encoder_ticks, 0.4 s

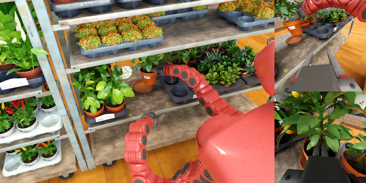R joints -28 25 8 11 27 -17 -24, 880 142 652, 80 50 -34, 55 -84 6, 6. L joints 43 10 12 33 97 -32 -25, 555 206 583, 65 -64 -42, -71 -70 -4, 50. Torso joints 188. Camera -211 519 1411, 75 -20 -63, -29 -96 -4
1728,2332,2143,2170,2351,1855,1779,6,2541,2158,2181,2419,3150,1680,1768,50,188

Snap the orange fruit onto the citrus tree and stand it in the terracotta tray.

1761,2377,2093,2089,2351,1918,1698,0,2542,2158,2181,2419,3150,1680,1767,49,188
